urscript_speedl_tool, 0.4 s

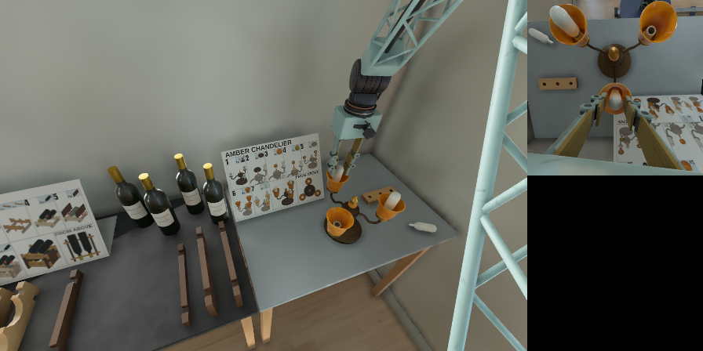R 288 553 613, 0 100 0, -99 0 -15, 43. Base. Camera 780, 0 69 72, 100 0 0

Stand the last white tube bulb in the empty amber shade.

speedl(in_tool([-0.001, 0.000, -0.102, 0.00, -0.01, -0.11]), a=5)
rq_move(193)
set_base([0.000, 0.000, 0.000])
